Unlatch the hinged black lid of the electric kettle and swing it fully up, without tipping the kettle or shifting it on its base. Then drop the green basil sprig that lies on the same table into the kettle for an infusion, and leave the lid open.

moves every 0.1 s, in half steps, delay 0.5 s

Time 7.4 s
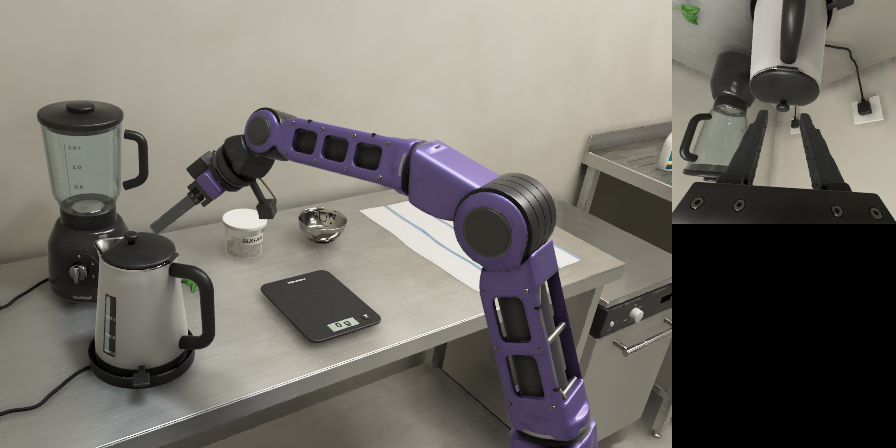C526 R439627489436574519472500404052e550584425

R485516506
hold
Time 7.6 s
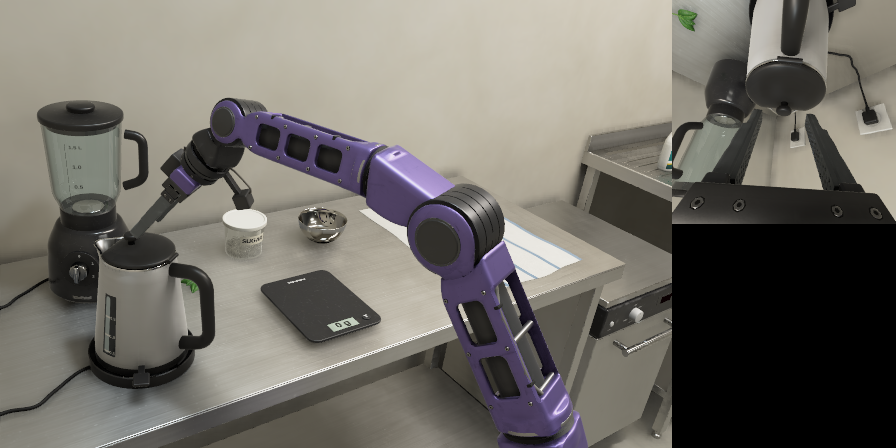C526 R432632491444581516472500404052e540592430

R500500500
R500502500500500500468
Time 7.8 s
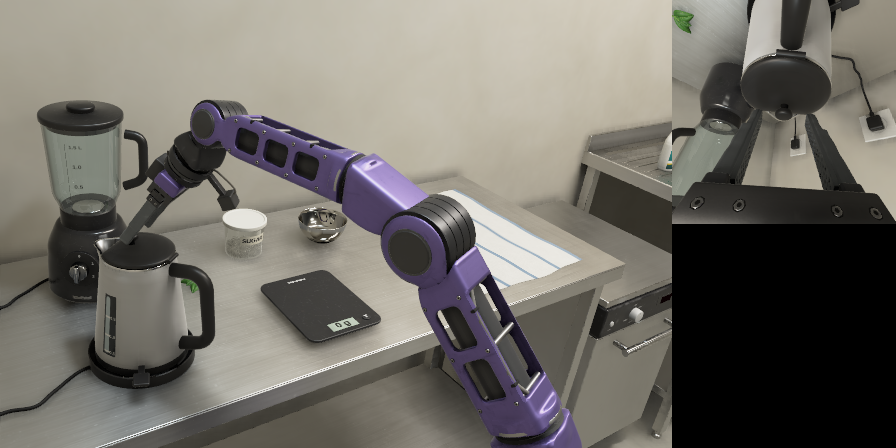C526 R429635492445582516472500404052e535595432

hold
hold
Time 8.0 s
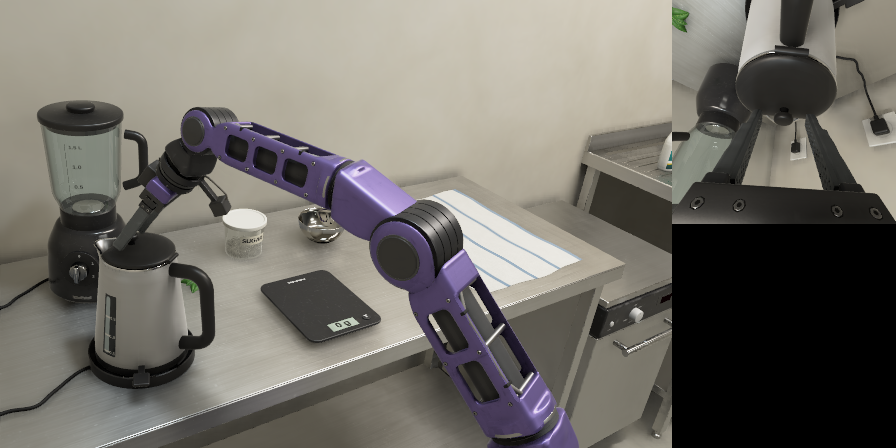C526 R427637493445582516472500404052e534597433

hold
hold
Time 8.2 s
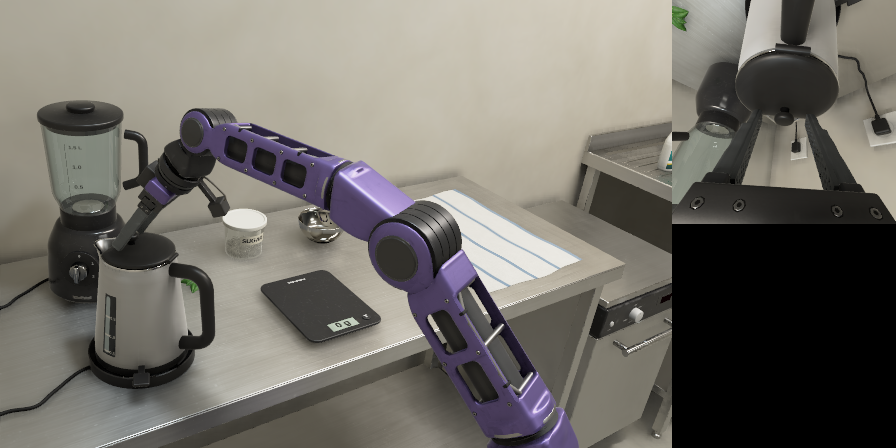C526 R427637493445582516472500404052e534597433

R500500500500500500495
hold
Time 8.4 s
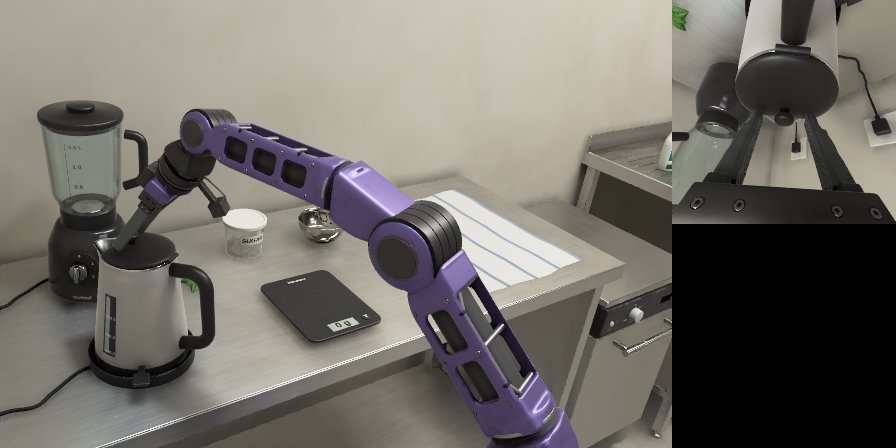C526 R427638493445582516472500404036e534597433

hold
hold
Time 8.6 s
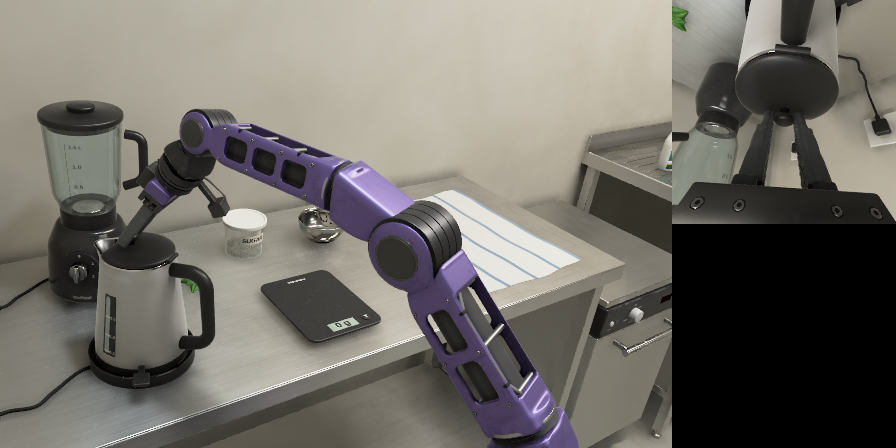C526 R427638493445582516472500404023e534597433

hold
R502496499501500502500
R504492499
R506488498501500502500
R506484498500500504500
R507482497500500506500
R509484496501500504500
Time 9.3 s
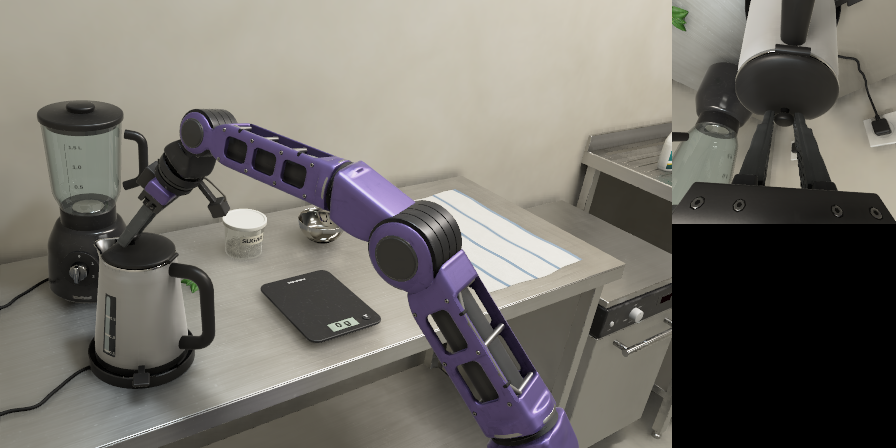C526 R427637493445582516472500404023e534597433

R506490498
R502496499500500500500
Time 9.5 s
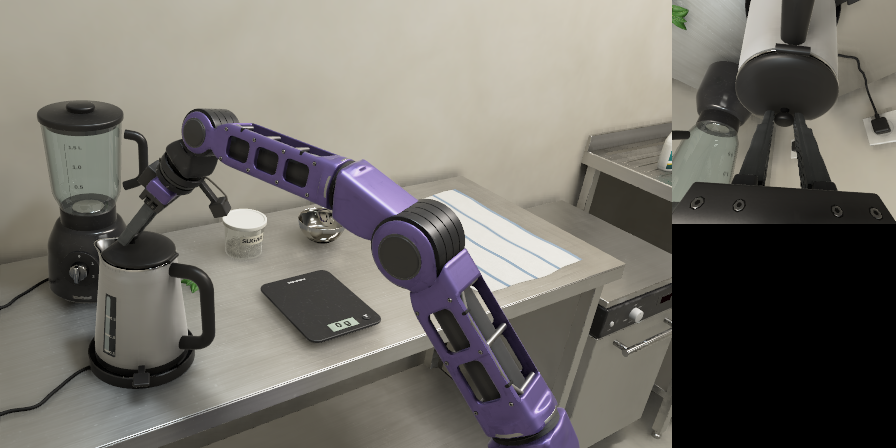C526 R427636493444581517472500404023e535596432

hold
hold
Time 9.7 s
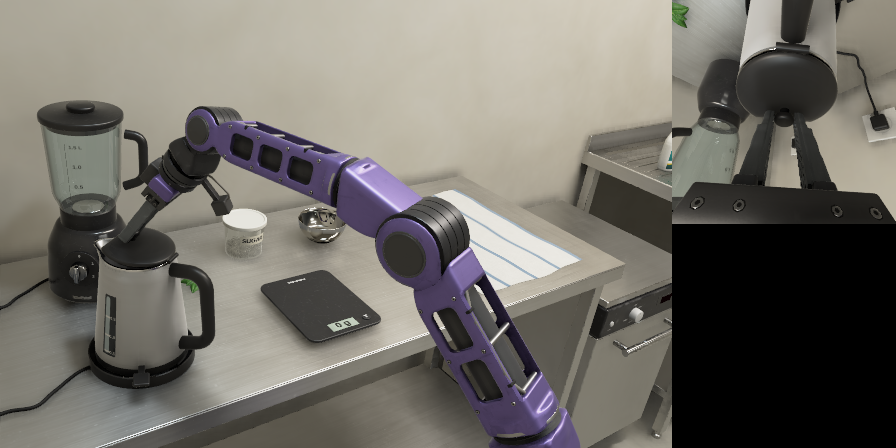C526 R428634493442580517472500404023e537594432

R506494498501500502509
R512486497502500506500
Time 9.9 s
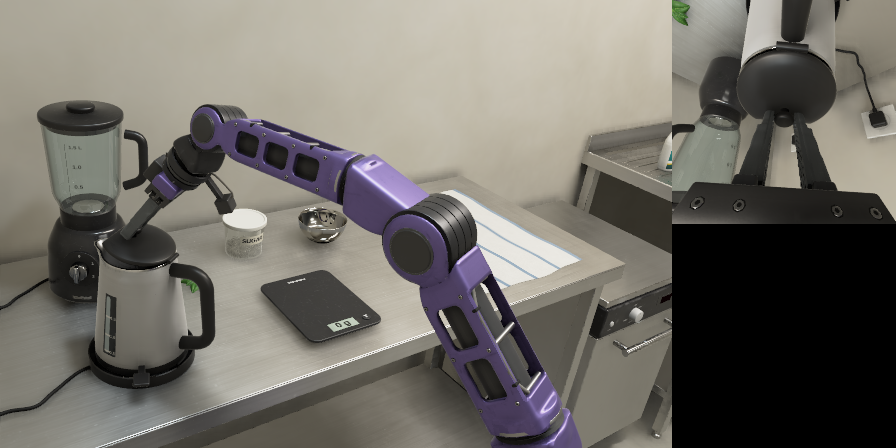C526 R429633492442579517472500404023e538593431

R519476495503500507500
R523474493501500508500
R529476491501500508500
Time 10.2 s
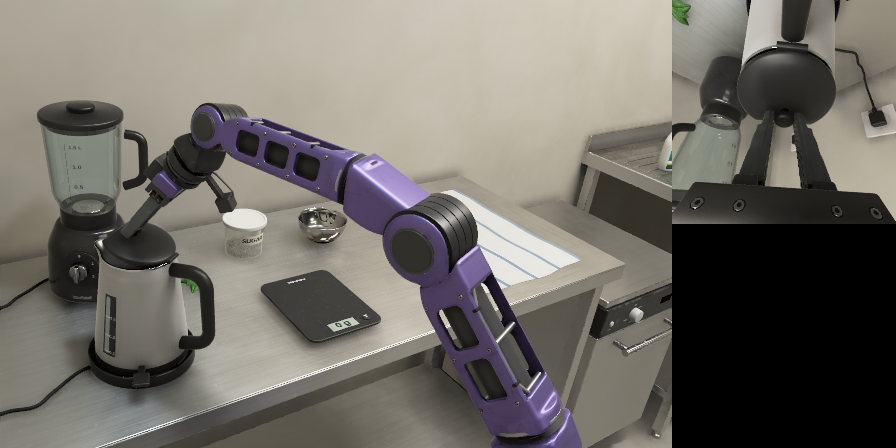C526 R429633492442579517472500404023e538593431

R533478491504500509500
R535482490504500509500
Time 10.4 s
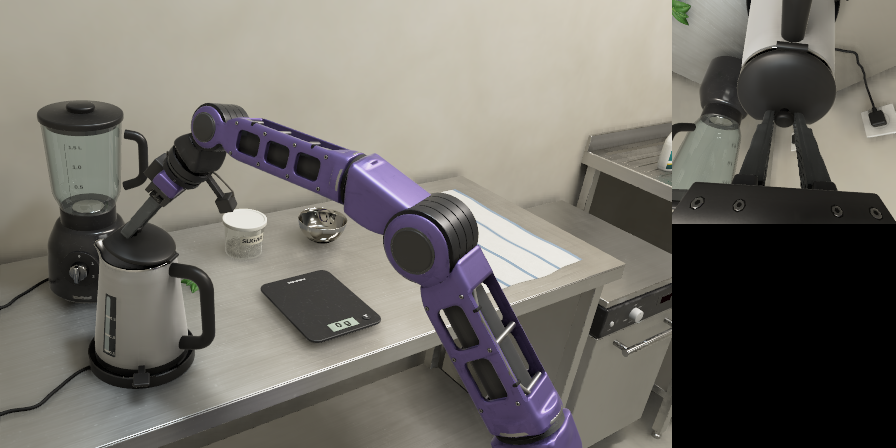C526 R429632492441578518472500404023e540591430

R537486490502500510500
R534494489501500508500
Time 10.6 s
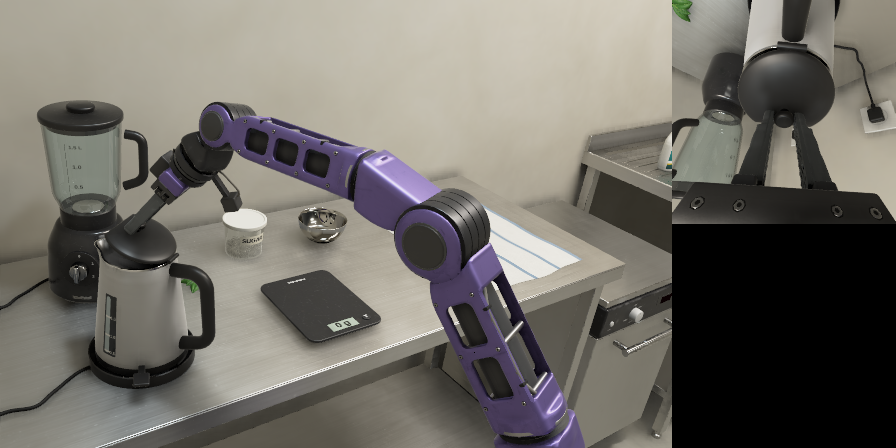C526 R431629492438576519472500404023e543589428

R532498489502500506500
R527500492502500506500
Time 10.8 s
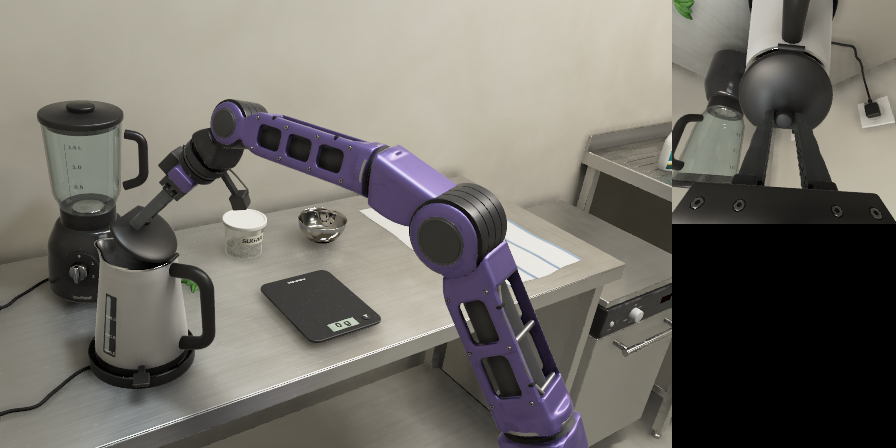C526 R434627491435574519472500404023e548585426

R521502494500500504500
R515504494500500504500
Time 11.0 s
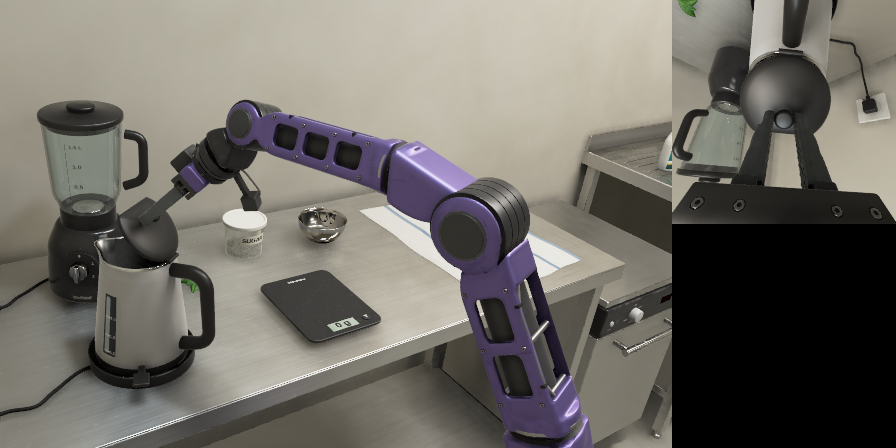C526 R438624490432570520472500404023e554582423

R509504496
R506504498
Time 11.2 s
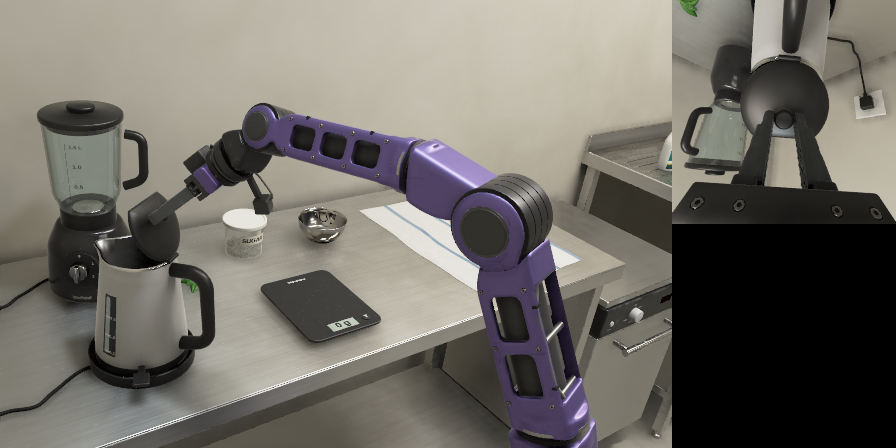C526 R442623488430568521471500404023e558580421

hold
hold
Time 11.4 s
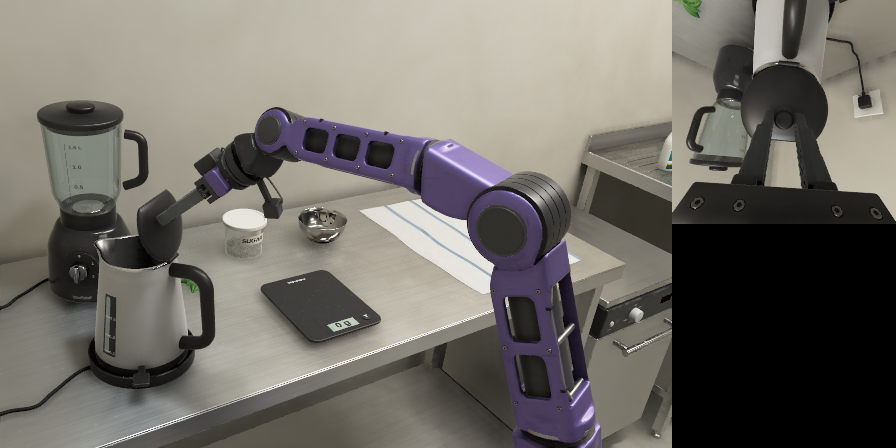C526 R445623488428566522471500404023e561579419

hold
R500502500500498500540
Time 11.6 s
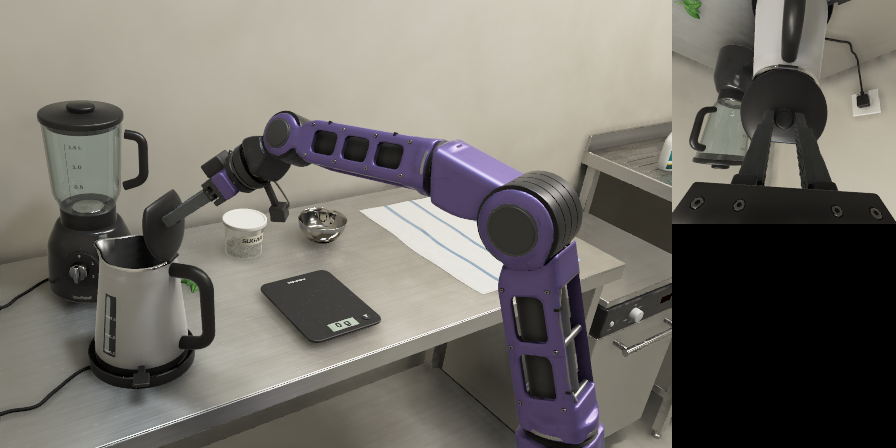C526 R447623487427565522471500404023e562578418

R504502499500498500540
R523494493500500500540
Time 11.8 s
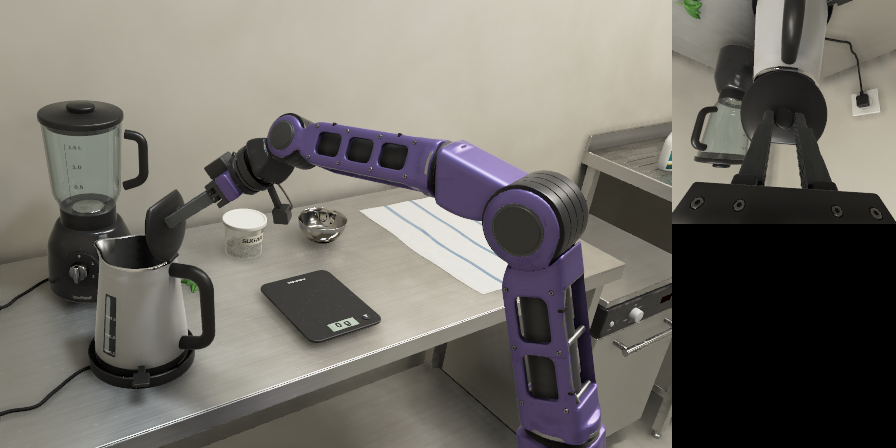C526 R447623487427565522471500404023e563578418

R544486491500502500538
R558500511499502498500
R559524539499502496500
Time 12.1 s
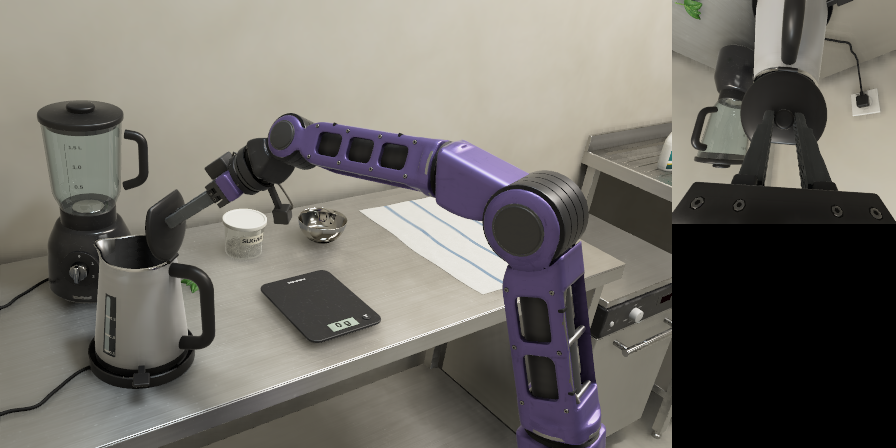C526 R447623487427565522471500404023e563578418

R548544563499504496500
R533554573499506496500
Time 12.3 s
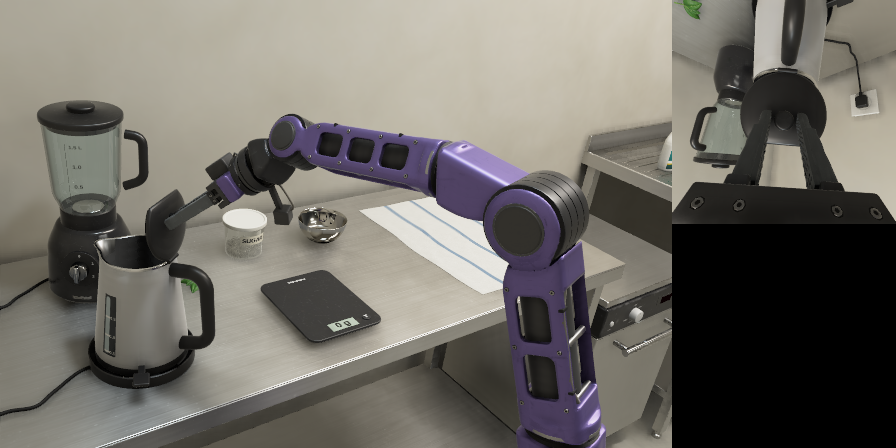C526 R448624487427565521472500404045e564577417

R525562580499506496500
R523562579499506496500
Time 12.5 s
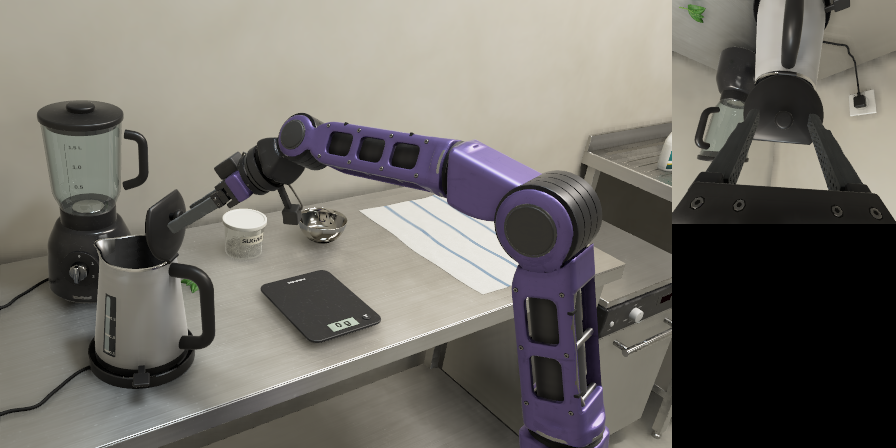C526 R454622486427565522471500404073e568576415

R516562578499506496500
R507564579498506494500
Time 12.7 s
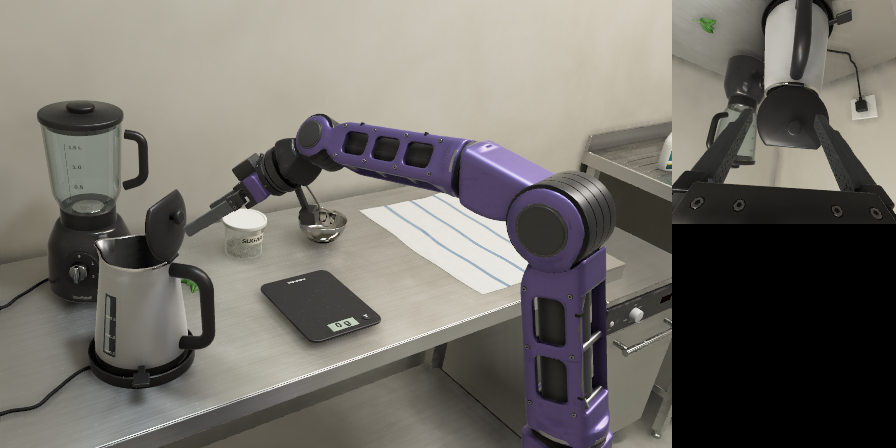C526 R460626492428566523470500405076e568576416

R497564579498506494500
R488566578499506496500
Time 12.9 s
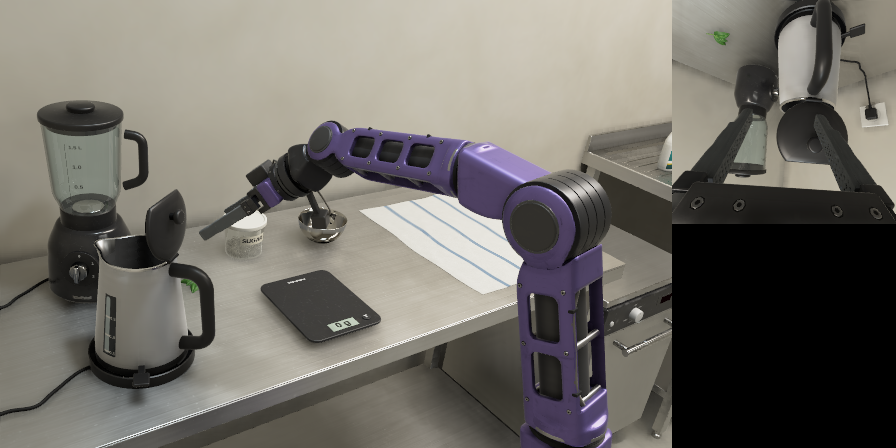C526 R463632500430567524468500405076e566578421

R478564575500506496500
R470562572500506496500
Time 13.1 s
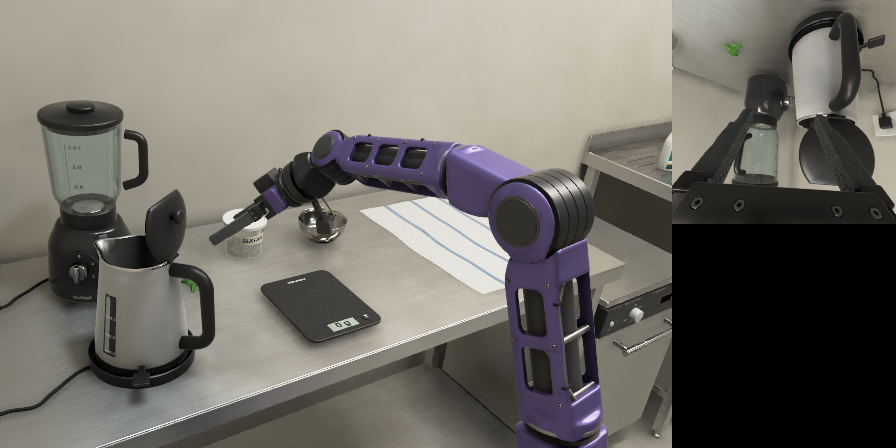C526 R465639509431568525466500406076e563580427

R460562567499506496500
R456560567499506498500
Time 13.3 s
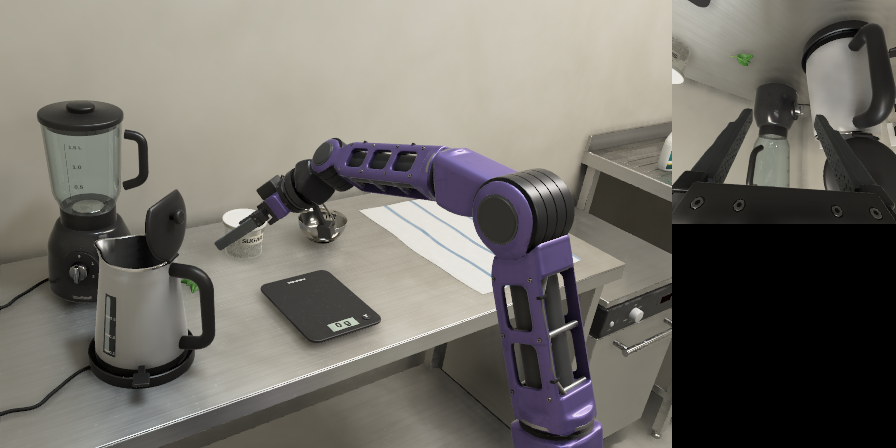C526 R466646517433570525464499407076e559584434

R453560566501506497500
R454560563500506496500
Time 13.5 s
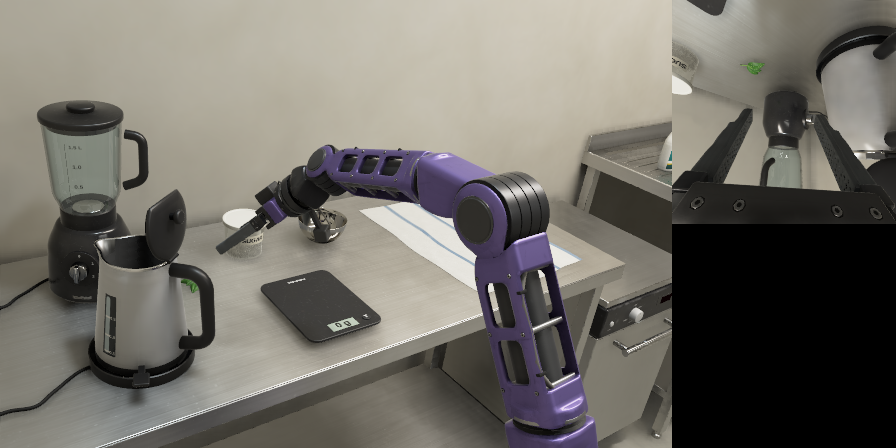C526 R464653526435571526462499408076e555589441

R454562553
R459562542500504500500
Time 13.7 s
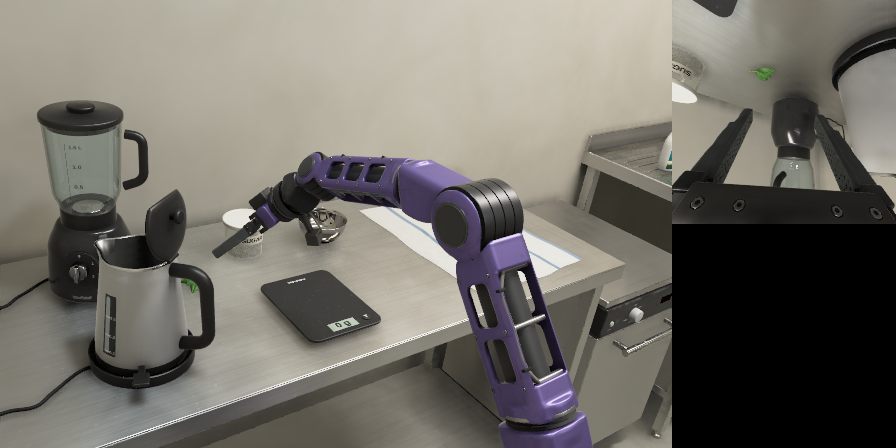C526 R460660534437572527460500408076e549596448

R468554528
R475542514
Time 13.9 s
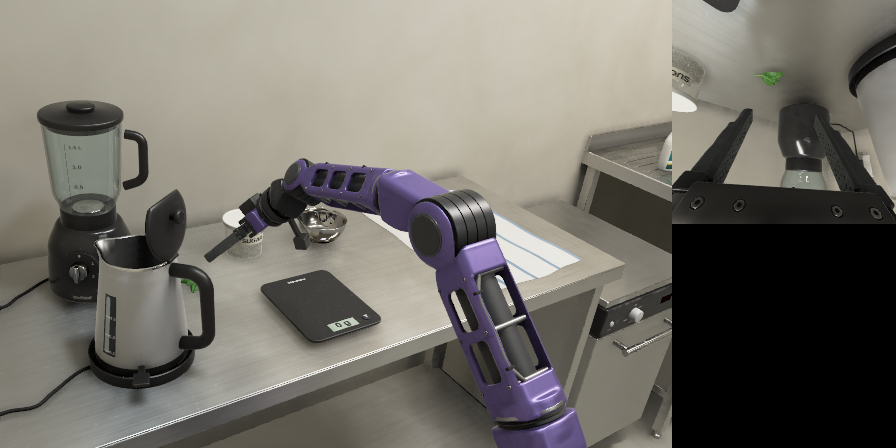C526 R455667541438573528458500409076e543605454

R488522507
hold
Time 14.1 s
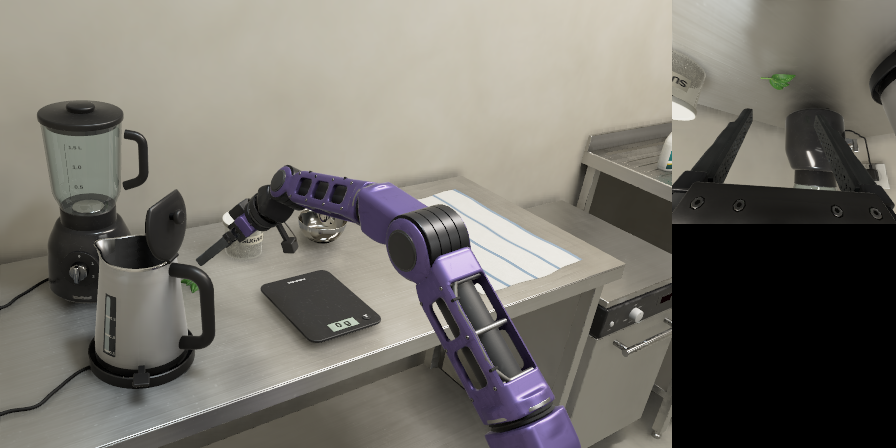C526 R450674548440574529457500410076e538615459

hold
R491520506
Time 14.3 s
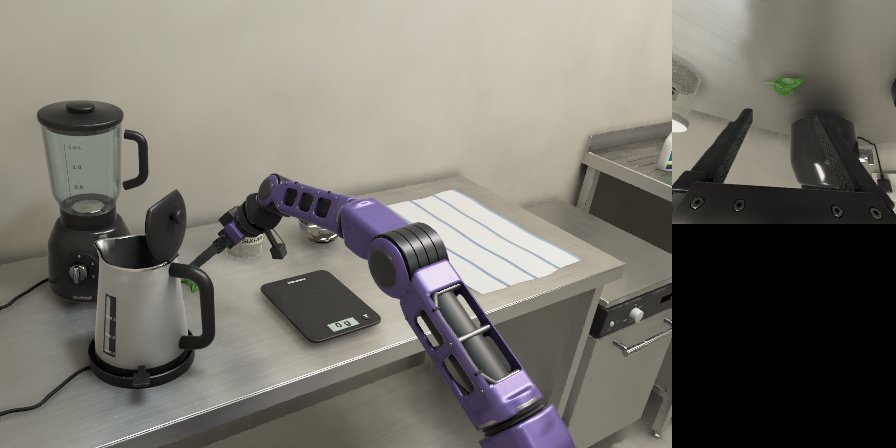C526 R446681552440575529455500410076e535623462

R484540508
R484544508
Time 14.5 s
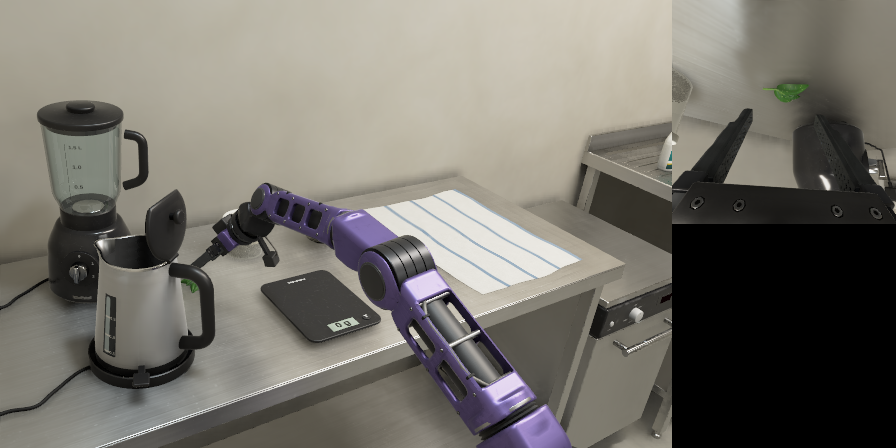C526 R444685553440574530455500411076e533626463

R489528504
R496520500
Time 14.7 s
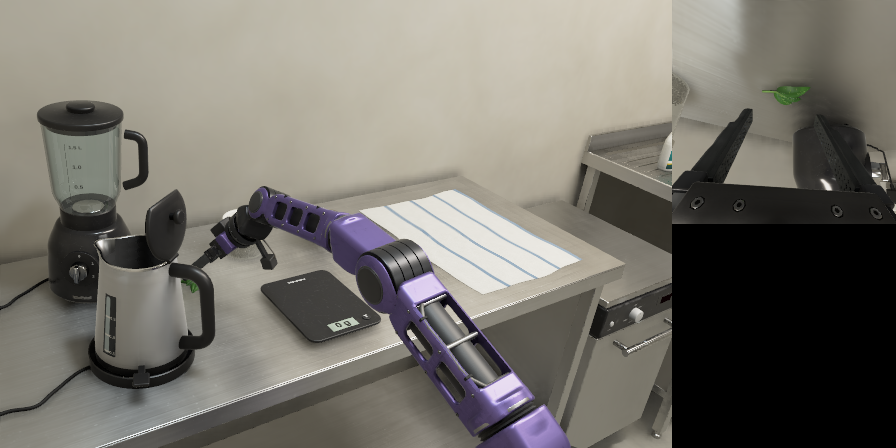C526 R444685553440574530455500411076e533626463

R501510491500498500500
R508504482499494498500
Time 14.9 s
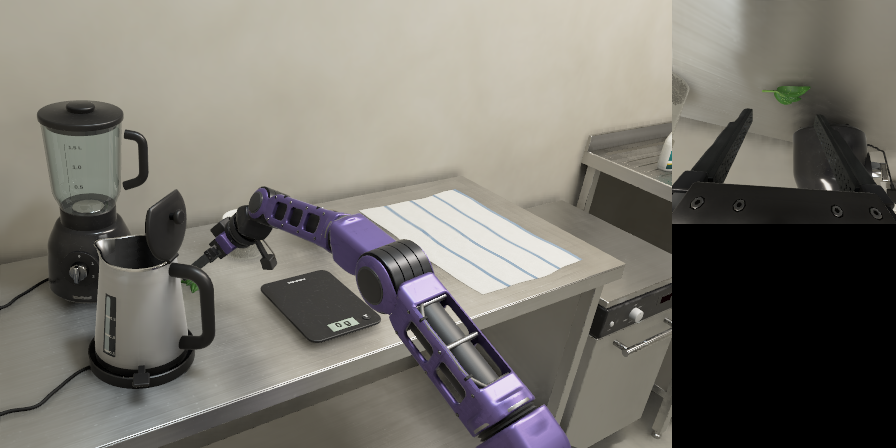C526 R443688554440574530455500411076e532631465

R511504474499492496500
R513504469498490494500
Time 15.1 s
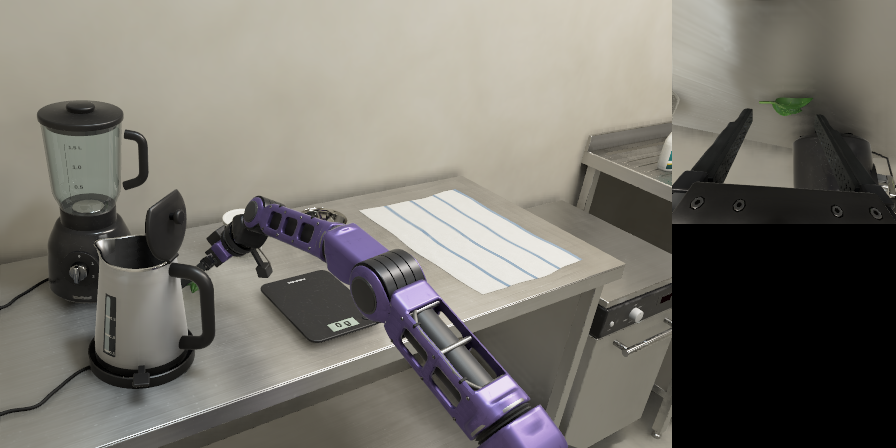C526 R441692555440574530455500411076e531634466

R515504466497488493500
R514504464496486491500
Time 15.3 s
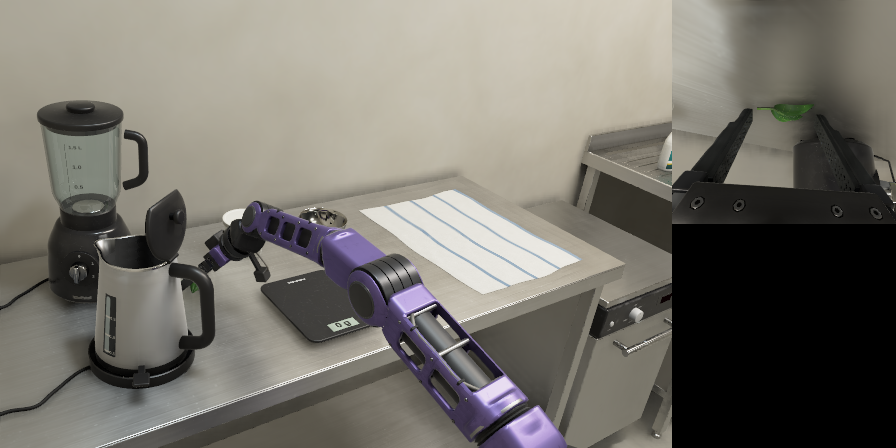C526 R441694554440574530455500411076e531633465

R514504464496486489500
R513504463495484487500
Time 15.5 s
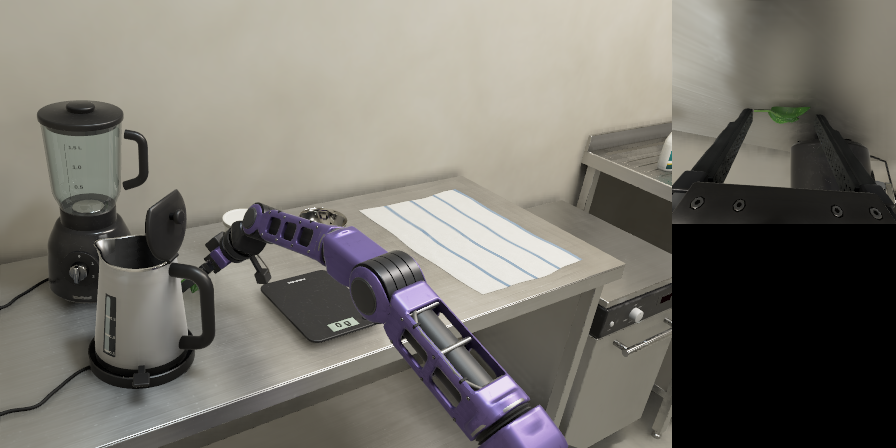C526 R441694552440575528457500410075e532630465

R512504465496486489500
R508504477497490493500
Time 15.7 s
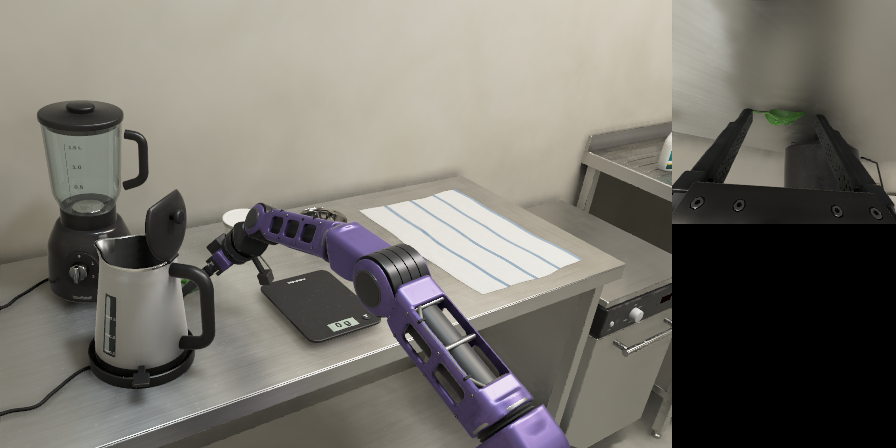C526 R443694549440576526460500408075e534626464

R503504490
R499504498501498497497
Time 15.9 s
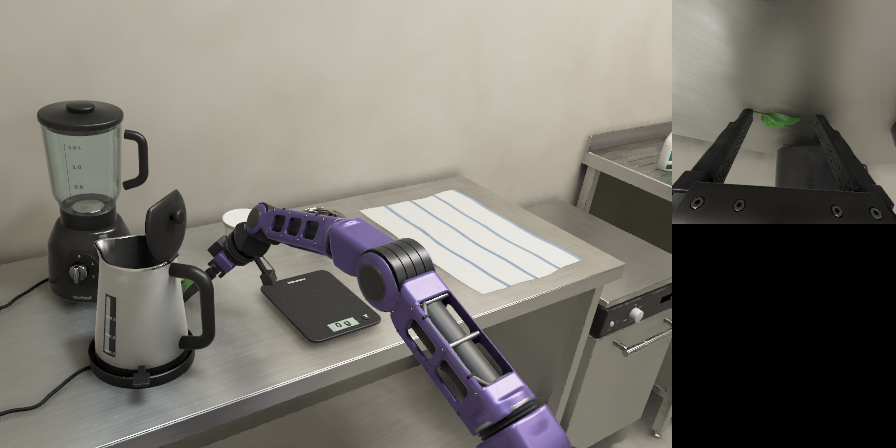C526 R444694545441578522465500406075e534624463

hold
R500504500500500500497
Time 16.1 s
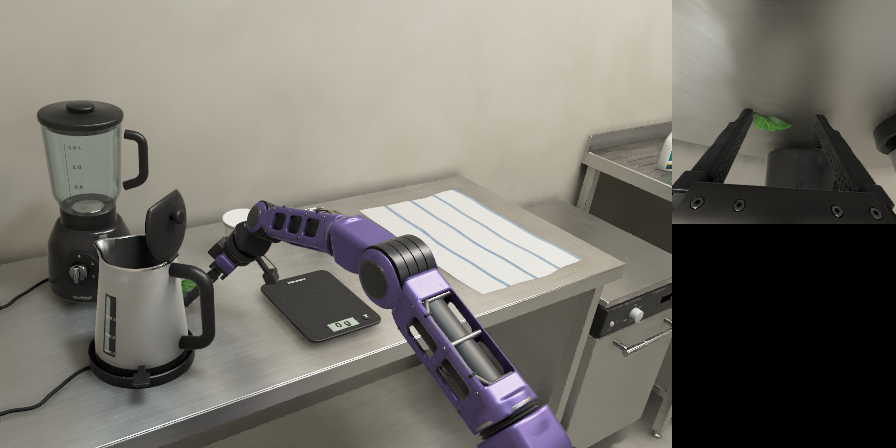C526 R445694542443580518470500405075e534623462

hold
R501502504502500499497
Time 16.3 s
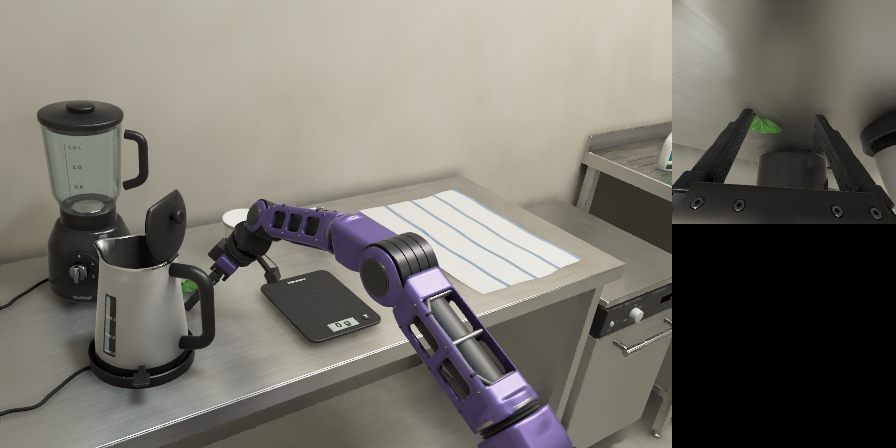C526 R446694540444582515473500404075e534623462

hold
R502502506502502499497
